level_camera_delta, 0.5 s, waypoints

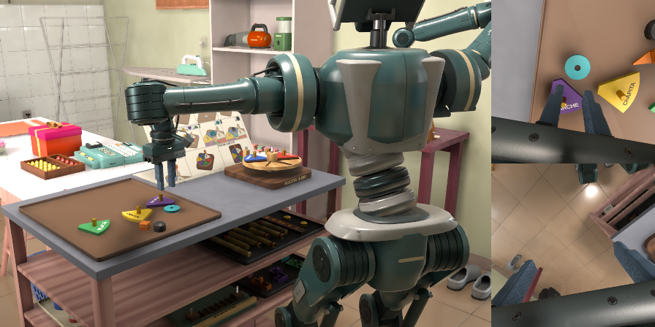R 474 281 1573, 0 100 0, -97 0 -26, 110. L -225 454 1349, 1 100 -1, -70 0 -71, 27. Base. Camera 530, 0 28 96, 100 1 0

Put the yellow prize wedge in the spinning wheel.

R500499500 L435518438499486501500 B500500500
